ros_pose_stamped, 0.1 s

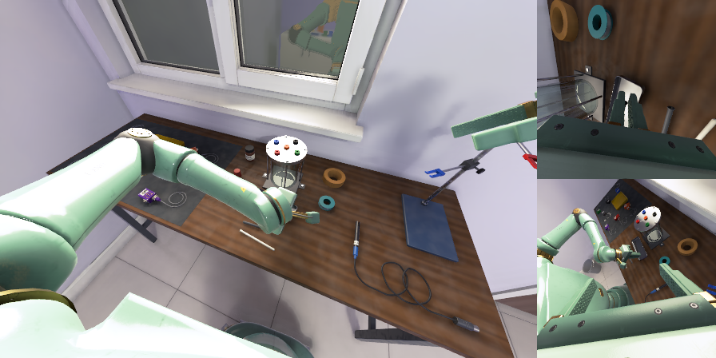R 467 -192 1135, 1 77 -64, 86 -33 -38, 110. L 471 55 799, 54 -10 -83, -82 17 -55, 8. Camera 177 23 1284, 63 19 -75, 29 -96 0
right_pose: {position: {x: 0.4675, y: -0.1919, z: 1.1347}, orientation: {x: -0.786, y: -0.448, z: -0.218, w: 0.366}}
right_gripper: {position: 0.1100}
left_pose: {position: {x: 0.4710, y: 0.0552, z: 0.7990}, orientation: {x: -0.606, y: 0.742, z: -0.218, w: 0.187}}
left_gripper: {position: 0.0077}

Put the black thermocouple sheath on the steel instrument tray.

left_pose: {position: {x: 0.4761, y: 0.0539, z: 0.7932}, orientation: {x: -0.616, y: 0.753, z: -0.175, w: 0.150}}
left_gripper: {position: 0.0049}
